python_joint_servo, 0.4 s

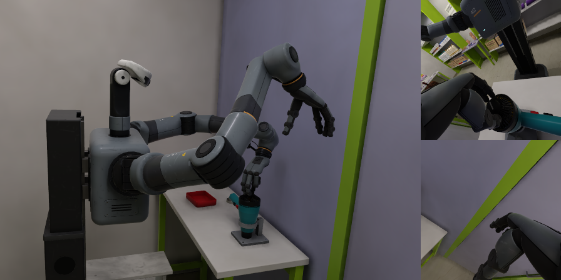R joints 90 85 -42 106 92 -98 44, 540 -276 524, 0 0 -100, 100 0 0, 96, tips 17 -13 122, 29 106 123, 6 107 125, -18 107 121. L joints 88 48 -75 76 134 -93 -93, 560 89 211, 0 -1 -100, 76 65 -1, 39, tips 17 -19 124, 26 -74 125, 6 -75 125, -13 -40 67. Torso joints 613. Base. Camera -50 -1192 717, 31 92 -22, 95 -31 6
right.servo_j([1.579, 1.484, -0.735, 1.841, 1.602, -1.708, 0.759])
right.gripper.move(0.096)
right.move_thumb(0.017, -0.013, 0.122)
right.move_index(0.029, 0.106, 0.123)
right.move_middle(0.006, 0.107, 0.125)
right.move_ring(-0.018, 0.107, 0.121)
left.servo_j([1.539, 0.838, -1.303, 1.319, 2.345, -1.622, -1.618])
left.gripper.move(0.039)
left.move_thumb(0.017, -0.019, 0.124)
left.move_index(0.026, -0.074, 0.125)
left.move_middle(0.006, -0.075, 0.125)
left.move_ring(-0.013, -0.040, 0.067)
torso.move(0.613)
base.move(0.000, 0.000, 0.000)

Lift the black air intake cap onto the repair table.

right.servo_j([1.580, 1.483, -0.735, 1.840, 1.602, -1.709, 0.759])
left.servo_j([1.549, 0.746, -1.290, 1.224, 2.302, -1.777, -1.788])
left.gripper.move(0.015)
left.move_thumb(0.017, -0.032, 0.123)
left.move_index(0.025, -0.061, 0.125)
left.move_middle(0.006, -0.062, 0.124)
